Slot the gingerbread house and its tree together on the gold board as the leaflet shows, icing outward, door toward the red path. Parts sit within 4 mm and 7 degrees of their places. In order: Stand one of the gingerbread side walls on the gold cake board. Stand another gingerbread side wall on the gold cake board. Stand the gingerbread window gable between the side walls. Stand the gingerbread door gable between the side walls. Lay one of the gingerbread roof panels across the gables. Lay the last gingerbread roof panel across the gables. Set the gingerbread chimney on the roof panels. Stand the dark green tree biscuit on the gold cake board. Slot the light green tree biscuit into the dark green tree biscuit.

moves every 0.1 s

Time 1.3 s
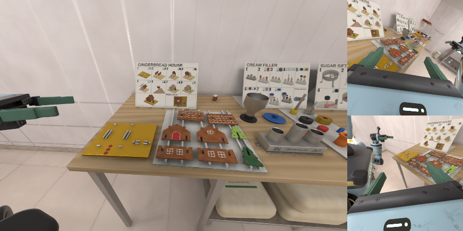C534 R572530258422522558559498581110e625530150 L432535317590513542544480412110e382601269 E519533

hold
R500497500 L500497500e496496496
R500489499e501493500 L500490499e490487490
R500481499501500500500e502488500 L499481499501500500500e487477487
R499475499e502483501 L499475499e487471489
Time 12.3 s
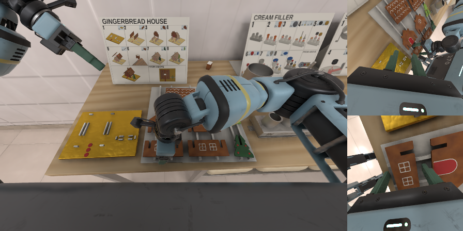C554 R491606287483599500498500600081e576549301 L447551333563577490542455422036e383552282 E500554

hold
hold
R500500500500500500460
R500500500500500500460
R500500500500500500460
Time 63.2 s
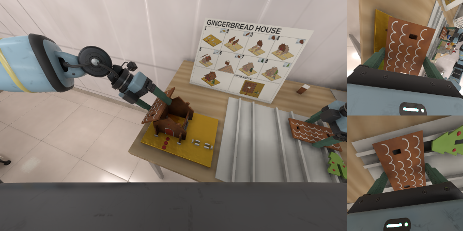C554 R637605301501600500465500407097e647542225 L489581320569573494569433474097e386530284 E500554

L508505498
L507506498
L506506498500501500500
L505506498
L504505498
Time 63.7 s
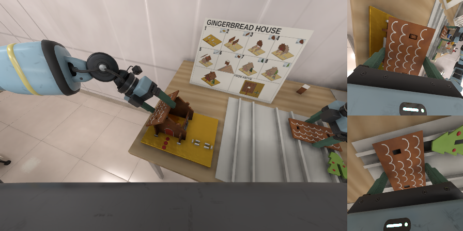C554 R637605301501600500465500407097e647542225 L493584319569572493568432474097e388532286 E500554

L503504499
hold
hold
L500501500500500500513
hold
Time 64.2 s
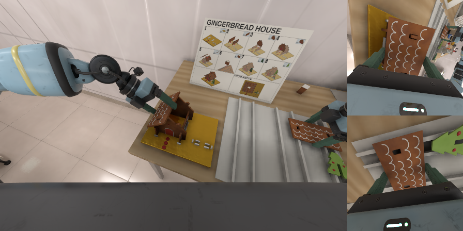C554 R637605301501600500465500406097e647542226 L494585318569572494569432474105e389532286 E500554

hold
hold
R500499500 L499499500
R500495500 L495494501
R500488500 L490488503
R500478500 L484482504
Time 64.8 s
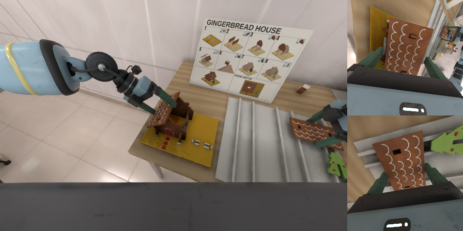C554 R637603301501600500465500406097e647542225 L492583319569572494569432474110e387531285 E500554

R498472500 L477478504498500500500
R490472500501497501500 L472476499493502499500
R480475501503493501500 L467477493489503499500
R466483503506487503500 L460475487485504499500
R453492505508483504500 L454472484482505499500e481496481
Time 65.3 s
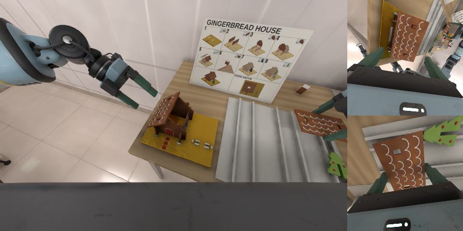C554 R629590302498600505474504403097e647541225 L475570317569569481567428482110e379531277 E500554

R444496505509480505500 L450470482481505499500
R440496505510479505500 L450469482481505499500
R439496505511478505500 L450469482480506499500
R439496506511479505500 L452470483481506500500
R439496505510479506500 L457474486483505500500
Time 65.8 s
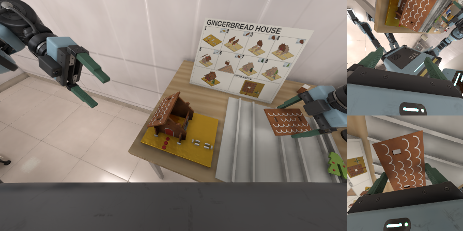C554 R598588305485597520511522403097e647539229 L449554307568557453565424501110e371530269 E500554

R438496505510478506500e496488521 L465478488486504500500e496500497
R439496505511478505500e498491513 L478486493491503500500e498497496
R438495505511478505500e492486530 L489493496495502500500
R438496504510478505500e489486535 L496498498
R438494505511478506500e486484536
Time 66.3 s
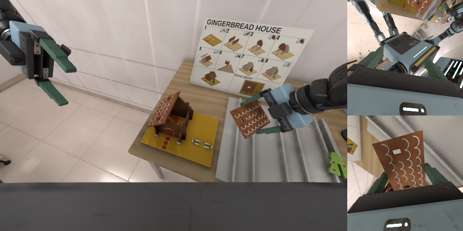C554 R565585308466590528544542421097e643533244 L438547304566549442565424509110e370528266 E500554

R438497504511478506500e483488538
R438495503511478505500e479488541
R438494503510479505500e476488542 L500500500
R439495503510479506500e473490541
R442496503510480505500
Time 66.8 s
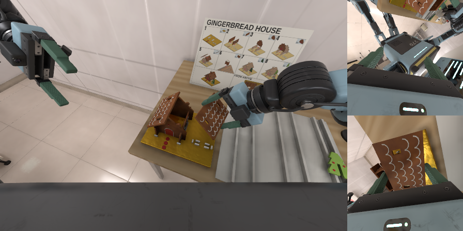C554 R535583309449581528564557449097e631526265 L438547304565549442565424510110e370529266 E500554

R448495502510482505500
R462496502507486504500
R477498502504492503500
R489499501502496501500
hold
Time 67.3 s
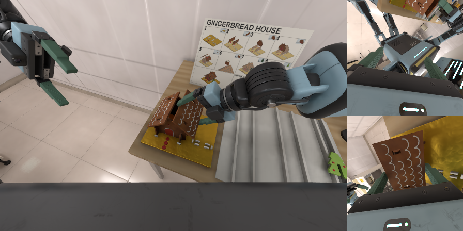C554 R514582310437575523570567474097e622526277 L438547304565549442565424510110e370529266 E500554

hold
hold
R498501500501500501500
R495503499502500502500
R495504498502500502500
R496504499
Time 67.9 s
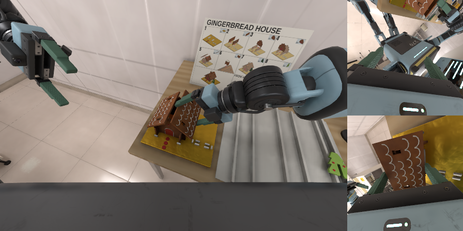C554 R513583310436573524569569476097e621527278 L438547304565549442565424510110e370529266 E500554

R496504500e497498503
R495505502
R496505502
R496505501
R498503501
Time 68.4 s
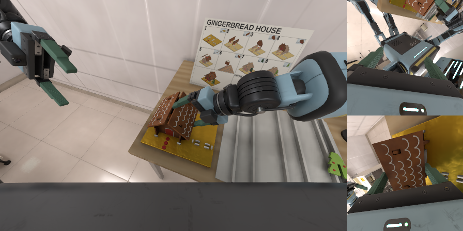C554 R511585310436573524568569476097e619528280 L438547304565549442565424510110e370529266 E500554

hold
hold
R500500500500500500513
hold
hold
